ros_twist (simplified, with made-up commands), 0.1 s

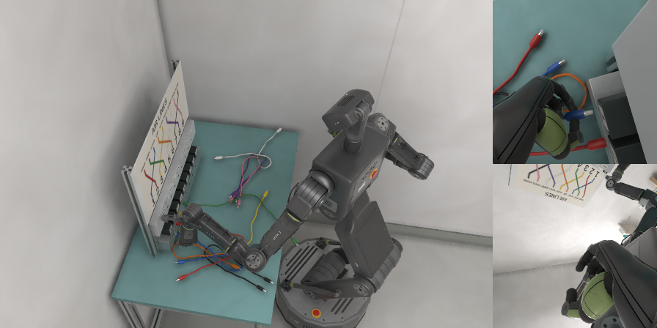R 199 -233 318, 16 11 98, 32 94 -15, 17, tips 17 24 107, 17 69 108, 6 44 74, -10 40 66, -21 39 59. L 457 516 53, 60 -27 -75, 49 -61 62, 2, tips 15 -35 106, 19 -57 109, 7 -46 61, -10 -44 54, -22 -43 49. Base. Camera -436 1106 1746, 42 -48 -77, -76 -64 -2

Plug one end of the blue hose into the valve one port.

right_twist: {linear: {x: 0.000, y: 0.000, z: 0.000}, angular: {x: 0.00, y: 0.00, z: 0.00}}
right_gripper: {position: 0.018}
right_thumb: {thumb_x: 0.000, thumb_y: 0.000, thumb_z: 0.000}
right_index: {index_x: 0.000, index_y: 0.000, index_z: 0.000}
right_middle: {middle_x: 0.000, middle_y: 0.000, middle_z: 0.000}
right_ring: {ring_x: 0.000, ring_y: 0.000, ring_z: 0.000}
right_little: {little_x: 0.000, little_y: 0.000, little_z: 0.000}
left_twist: {linear: {x: 0.000, y: 0.000, z: 0.000}, angular: {x: 0.00, y: 0.00, z: 0.00}}
left_gripper: {position: 0.000}
left_thumb: {thumb_x: 0.000, thumb_y: 0.000, thumb_z: 0.000}
left_index: {index_x: 0.000, index_y: 0.000, index_z: 0.000}
left_middle: {middle_x: 0.000, middle_y: 0.000, middle_z: 0.000}
left_ring: {ring_x: 0.000, ring_y: 0.000, ring_z: 0.000}
left_little: {little_x: 0.000, little_y: 0.000, little_z: 0.000}
cmd_vel: {linear: {x: 0.000, y: 0.000}, angular: {z: 0.00}}
